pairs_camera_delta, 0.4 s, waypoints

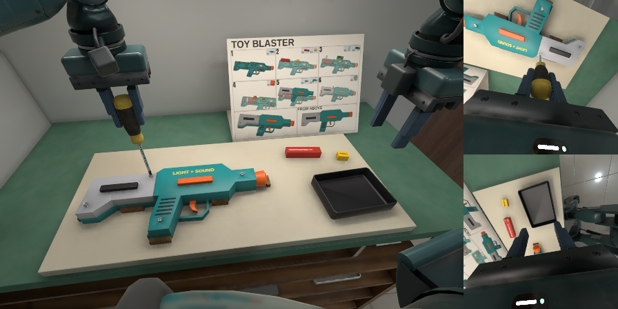R 277 -43 393, 1 73 68, 12 68 -72, 52. L -191 -67 415, -1 73 68, -98 14 -15, 29. Base. Head -19 43. Camera 459, 0 -73 -68

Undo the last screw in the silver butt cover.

R: position x=+0 y=+0 z=+0 | L: position x=+0 y=+5 z=+4 rotation rx=-0.1 ry=-1.9 rz=-1.6 grip=-28 | base forward=+0 left=+0 turn_left=+0.0
